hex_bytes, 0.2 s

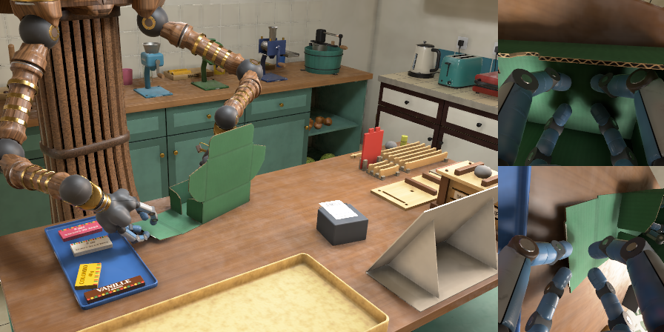R -303 765 1326, 49 67 55, 85 -52 -11, 37, tips 0 -30 180, 27 0 179, 0 27 179, -30 -3 179. L -103 781 1568, -14 98 -15, -8 14 99, 44, tips 0 31 178, 31 0 179, 0 -32 179, -32 2 179. Base. Camera 807, 1 39 92, 100 -2 0

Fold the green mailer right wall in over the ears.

85B8557BF74F8A27F9CFA8008107FC80080080080080080081681B7F3800800800800800800B618007F27F78008008008008008008017F3801800800800
